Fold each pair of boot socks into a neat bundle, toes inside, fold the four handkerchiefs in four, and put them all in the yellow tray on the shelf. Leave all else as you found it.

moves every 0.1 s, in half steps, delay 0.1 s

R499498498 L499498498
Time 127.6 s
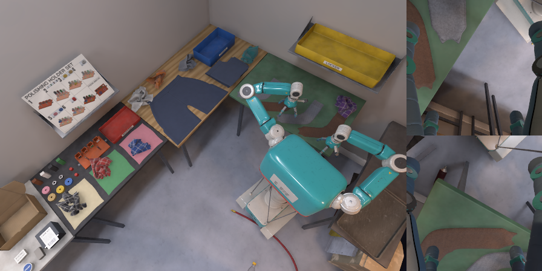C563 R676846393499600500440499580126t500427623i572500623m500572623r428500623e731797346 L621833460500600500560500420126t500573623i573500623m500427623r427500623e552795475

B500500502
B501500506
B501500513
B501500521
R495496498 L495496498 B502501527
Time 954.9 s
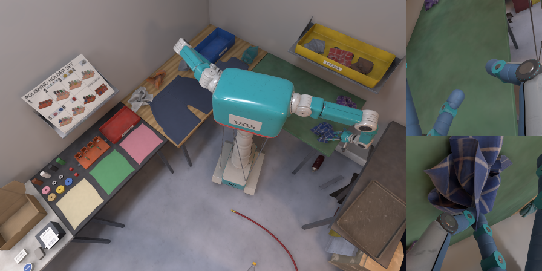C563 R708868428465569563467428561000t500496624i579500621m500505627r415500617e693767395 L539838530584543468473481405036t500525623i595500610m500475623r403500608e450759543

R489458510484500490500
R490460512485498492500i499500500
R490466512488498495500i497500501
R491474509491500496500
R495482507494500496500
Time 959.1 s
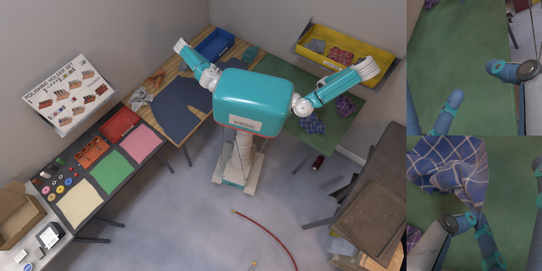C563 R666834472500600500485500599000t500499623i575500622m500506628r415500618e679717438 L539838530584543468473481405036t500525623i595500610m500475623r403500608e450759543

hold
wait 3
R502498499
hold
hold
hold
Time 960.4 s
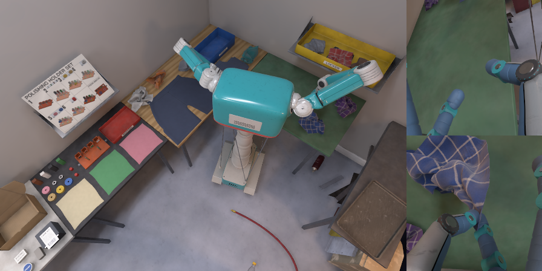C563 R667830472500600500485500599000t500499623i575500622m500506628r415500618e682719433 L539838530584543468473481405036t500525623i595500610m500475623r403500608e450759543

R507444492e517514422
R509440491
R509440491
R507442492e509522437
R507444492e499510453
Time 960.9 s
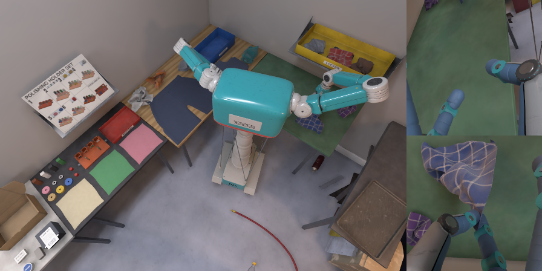C563 R669815470500600500485500599000t500499623i575500622m500506628r415500618e686724412 L539838530584543468473481405036t500525623i595500610m500475623r403500608e450759543

R507444492e486486467
R507442492502500499500
R509438491
R509438491
R509438491
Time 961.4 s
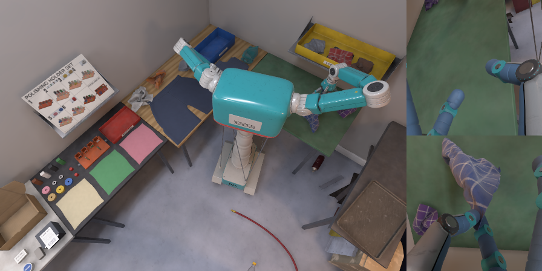C563 R671802468500600500485499599000t500499623i575500622m500506628r415500618e681719402 L539838530584543468473481405036t500525623i595500610m500475623r403500608e450759543

R510440493
R510446493
R507454492
R504466496
R503478496e499502494
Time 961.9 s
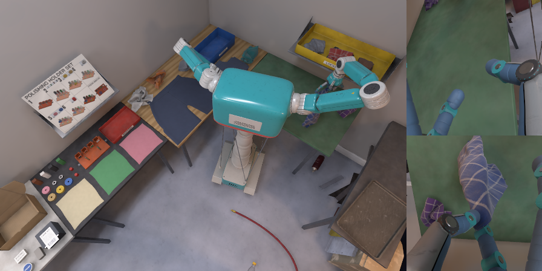C563 R673787466500600501485499599000t500499623i575500622m500506628r415500618e673712396 L539838530584543468473481405036t500525623i595500610m500475623r403500608e450759543

R502488499e504506496
hold
hold
hold
hold
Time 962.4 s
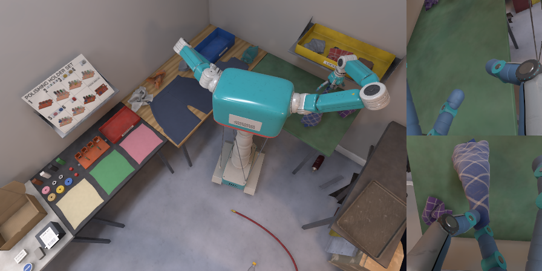C563 R673785466500600501485499599000t500499623i575500622m500506628r415500618e673712395 L539838530584543468473481405036t500525623i595500610m500475623r403500608e450759543

Re520524495
Re534542492
Re535546494
Re530542496
Re526538498
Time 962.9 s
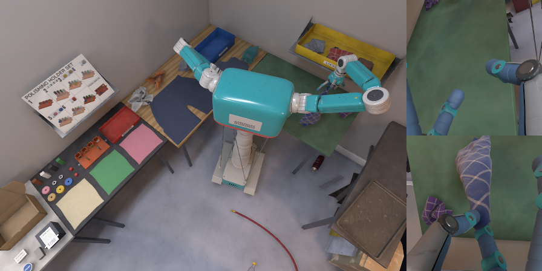C563 R674785466500600501485499599000t500499623i575500622m500506628r415500618e678719394 L539838530584543468473481405036t500525623i595500610m500475623r403500608e450759543

R499498498499498498500e522532500
Re518528500
R500498500500500500500e514524502
Re512520501
R499496498e512518501
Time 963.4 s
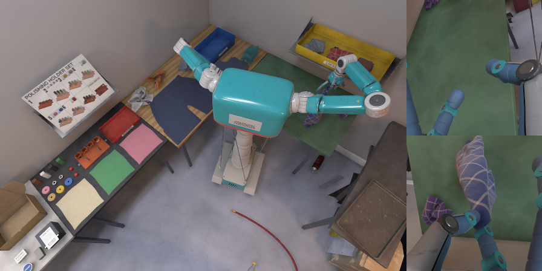C563 R674785466500600500484500599000t500499623i575500622m500506628r415500618e683728394 L539838530584543468473481405036t500525623i595500610m500475623r403500608e450759543

Re510516502
hold
Re506514504
hold
hold
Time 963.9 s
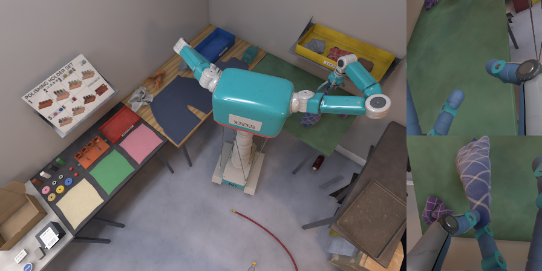C563 R673785466500600500484500599000t500499623i575500622m500506628r415500618e686731394 L539838530585543468473481405036t500525623i595500610m500475623r403500608e450759543

hold
hold
hold
hold
hold
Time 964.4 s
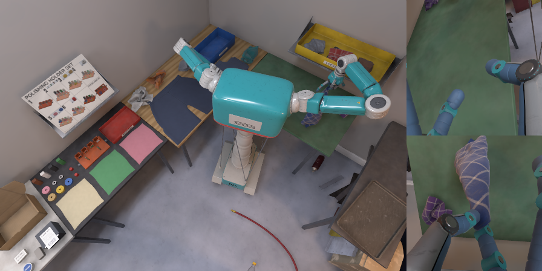C563 R674785466500600500484500599000t500499623i575500622m500506628r415500618e686732394 L539838530584543468473481405036t500525623i595500610m500475623r403500608e450759543

hold
hold
hold
hold
hold
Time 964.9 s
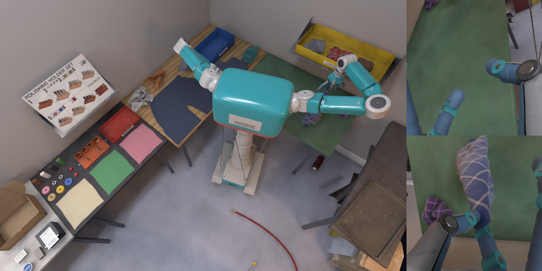C563 R674785466500600500484500599000t500499623i575500622m500506628r415500618e686732394 L539838530584543468473481405036t500525623i595500610m500475623r403500608e450759543

hold
hold
hold
hold
hold
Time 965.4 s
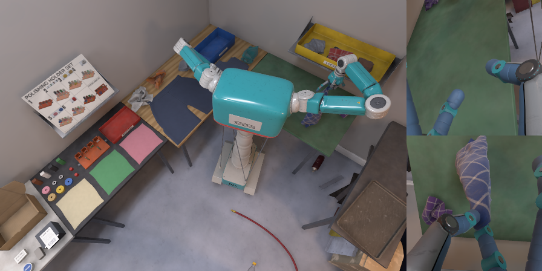C563 R674785466500600500484500599000t500499623i575500622m500506628r415500618e686732394 L539838530584543468473481405036t500525623i595500610m500475623r403500608e450759543

hold
hold
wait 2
R498498501
R498498501500498500500
R498496501 L502498499
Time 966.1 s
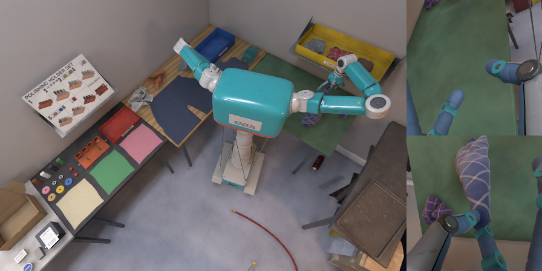C563 R673785466500600500484500599000t500499623i575500622m500506628r415500618e686732394 L539838530584543468473481405036t500525623i595500610m500475623r403500608e450759543

R498496501500498500500
R496498502500498500500 L501498497499500498500
R496498502500496500500
R496496502500496500500 L502498499
R496496502500496500500
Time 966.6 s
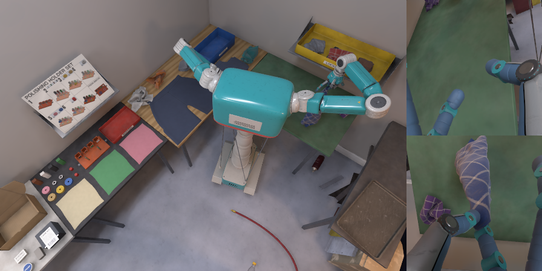C563 R673785466500600500482500598000t500499623i575500622m500506628r415500618e686732395 L539838530585542468473481406036t500525623i595500610m500475623r403500608e450759543

R495498503500494500500 L502498499
R494498505500492500500 L502498499
R494496505500492500500 L504498498499500498500
R494496505500492500500 L504498498
R492496506500490500500 L504498498499500498500
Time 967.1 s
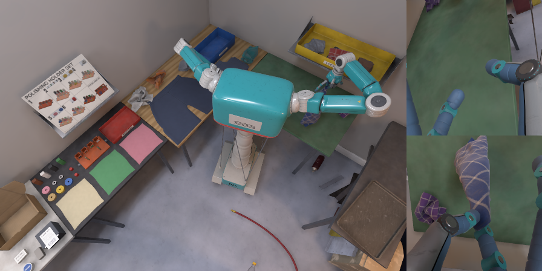C563 R672784468500600500476500597000t500499623i575500622m500506628r415500618e688733397 L540838530585541467473481406036t500525623i595500610m500475623r403500608e450760543

R491496509500490500500 L505498497
R489496510500488500500 L505498497501500497500
R488496511500486500500 L505496497
R486496512500484500500 L507496496498500496500
R487496513500484500500 L507498496
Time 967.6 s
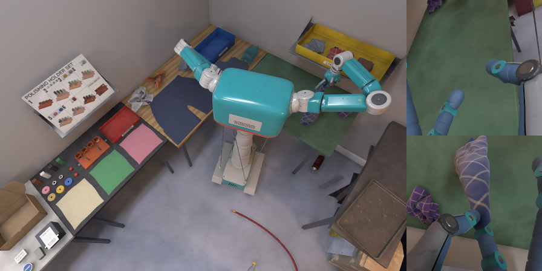C563 R669784470500600500466500594000t500499623i575500622m500506628r415500618e690734401 L541838530586540467473482406036t500525623i595500610m500475623r403500608e450761544

R487496513500482500500 L508500498499500498500
R485494514500482500500 L508498498499498498500
R483494515500480500500 L510498497498498496500
R482494518500478500500 L509498496500500496500e509508504
R481494521500476500500 L510498497500500496500e515504508
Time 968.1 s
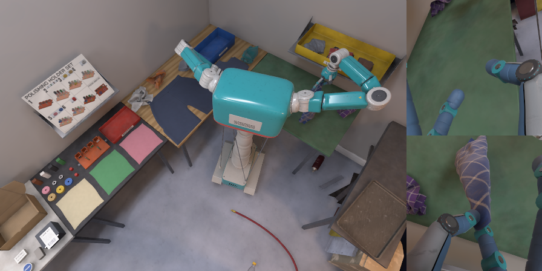C563 R665783475500600500451500587000t500499623i575500622m500506628r415500618e692735408 L544838529587537467473481406036t500525623i595500610m500475623r403500608e451763544

R479496522500476500500 L512498496498500496500
R479496520500474500500 L513498495498500496500
R477494521500472500500 L512496496498500496500
R476494523501472502500e505500538 L512498496500500496500
R476496523501472502500 L513498495499500494500
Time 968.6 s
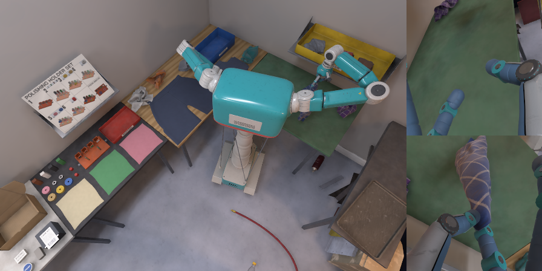C563 R660783480500600500434500575000t500499623i575500622m500506628r415500618e695737418 L547838528588534467472481406036t500525623i595500610m500475623r403500608e454765545

R474496524500470500500 L515498495497500495500
R474496524500468500500 L513498495498498496500
R475496526502468499500 L513498495498498496500
R473496527502468499500 L515498495497500495500
R471496528500468500500 L515498495499500494500
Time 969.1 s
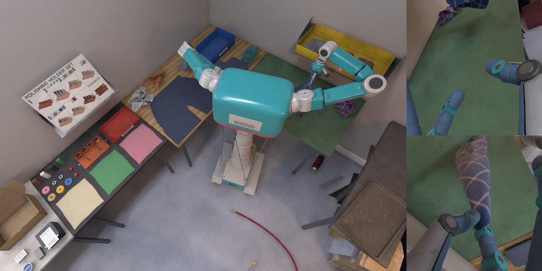C563 R653782488500600500414500551000t500499623i575500622m500506628r415500618e696738430 L551838528590529467472480406036t500525623i595500610m500475623r403500608e455769546

R471496528500466500500 L515498495499500494500
R471496528500466500500 L515498495497500495500
R471496528500466500500 L517498494497500495500
R470496529500466500500 L516498496499500494500
R470496529500466500500 L516498496499498494500
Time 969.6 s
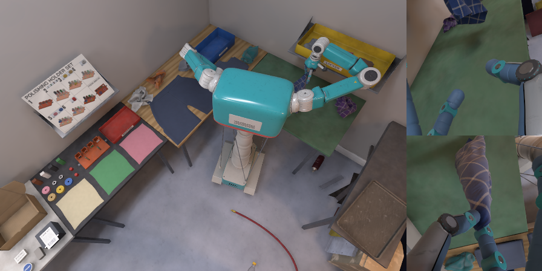C563 R645782496500600500402500522000t500499623i575500622m500506628r415500618e695740444 L555838526591524466471480407036t500525623i595500610m500475623r403500608e457773546

R471496528500466500500 L515498495497498495500
R473496527500466500500 L515498495498500496500
R472496525500466500500e486500539 L515498495498500496500
R472498525500468500500 L515498495499500494500
R472498525500468500500 L515498495499500494500
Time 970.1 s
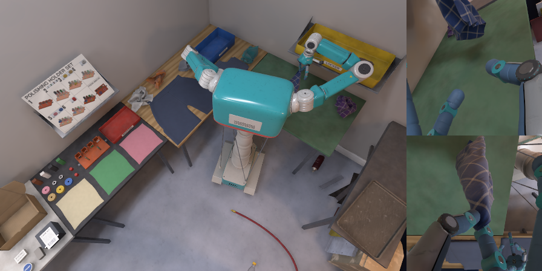C563 R638781503500600500401500490000t500499623i575500622m500506628r415500618e691742456 L560838526592519467470480407036t500525623i595500610m500475623r403500608e459777546

R474498524500468500500 L515498495497500495500
R478498522502470499500 L515498495497500495500
R478498522502472499500 L513498495
R478496522500472500500 L512498496500498496500
R479496520500472500500 L513498495499498494500
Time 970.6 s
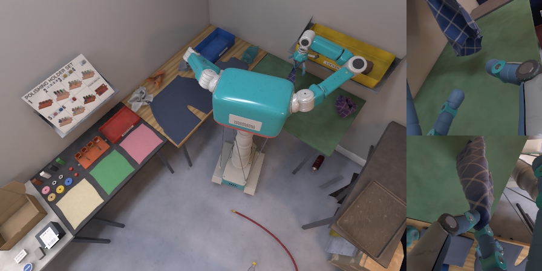C563 R631782510501600500407501462000t500499623i575500622m500506628r415500618e686743466 L564838525593514466469479407036t500525623i595500610m500475623r403500608e462781546

R480498519501474502500 L513498494
R481498516501474502500 L511498495498500496500
R483498515500476500500 L512498496498500496500
R483496515500478500500 L512498496498500496500
R483498515500480500500 L509498496
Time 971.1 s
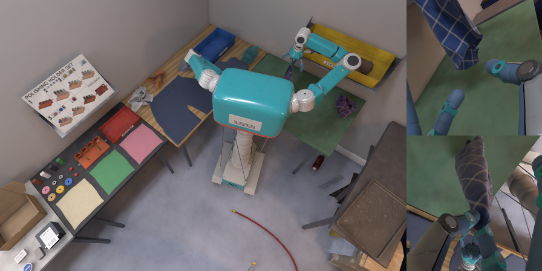C563 R626781516500600500420500441000t500499623i575500622m500506628r415500618e682745473 L567838524594510467469479407036t500525623i595500610m500475623r403500608e464785546

R485498514500480500500e487488513 L507498496498500496500
R488498511500482500500e488480508 L507498496
R488496511502482499500e488484508 L507498496501500497500
R488498508500484500500e489494510 L507498496501500497500
R489496510500486500500 L507498496499500498500
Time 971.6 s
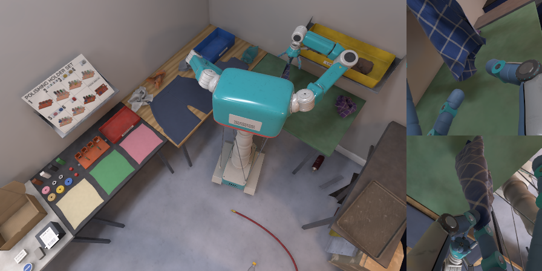C563 R622782520500600500432500427000t500499623i575500622m500506628r415500618e679742477 L569838523594507467469479407036t500525623i595500610m500475623r403500608e465787546

R491496509500488500500 L505496497499498498500
R492498506500488500500 L505496497499498498500
R491498504500490500500 L505498497499500498500
R493496504500492500500
R496496504500492500500 L503498496499500498500
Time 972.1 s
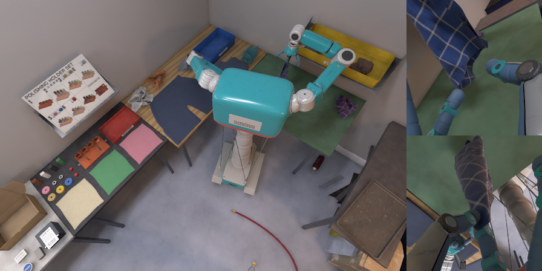C563 R620782522500600500440500420000t500499623i575500622m500506628r415500618e676742479 L571838523594505467469479407036t500525623i595500610m500475623r403500608e466789546

R495498503502492499500 L503496496
R495498503502494499500
R496496502500496500500 L502498499
R496496502500496500500 L502498499
R496498500500496500500
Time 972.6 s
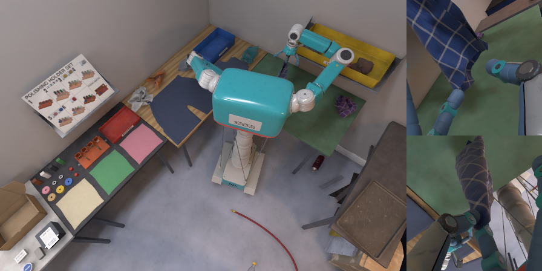C563 R619781524500600500445500416000t500499623i575500622m500506628r415500618e675742481 L572838523594504467469479407036t500525623i595500610m500475623r403500608e467789546

R497498499 L501498497501500497500
R497496499500498500500
L501498497
R497498499500498500500
R497498499500498500500
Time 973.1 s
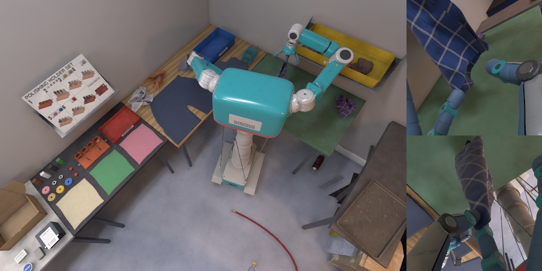C563 R618781524500600500447500415000t500499623i575500622m500506628r415500618e675743481 L572838523594503467469480407036t500525623i595500610m500475623r403500608e467790545

hold
hold
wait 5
L503498496t500498500m500503499
L506500495t500495498i500500499m500509497r502500501
L511502490502500499500t500499499i501500499m500503499r501500500
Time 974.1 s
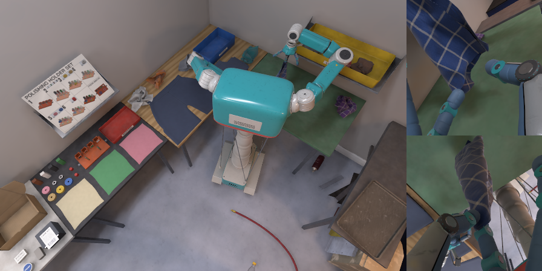C563 R618781524500600500448500415000t500499623i575500622m500506628r415500618e674743481 L573838523594503467469480407035t500524623i595500610m500476623r403500608e467790545

L517504485504500498500t500495498i501500499m500507497r501500501
L524506481506498499500t500500501i503500497m500500501r499500499
L529506478508498498500t500496499i502500499m500505498r502500502
L531506478508498498500t500493497i499500501m500511496r505500504
L532506479508498498500t500502501i503500497m500496502r499500499
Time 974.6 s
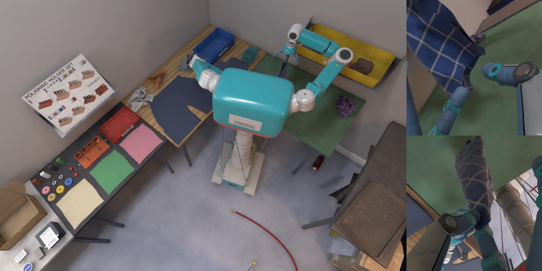C563 R618781524500600500448500415000t500499623i575500622m500506628r415500618e674743481 L579840518595503468469485406022t500519621i594500611m500484621r406500610e470795544

L534506478505498497500
L535504480505498497500
L533502481506498499500i503500497
L534500483506498499500
L536500482
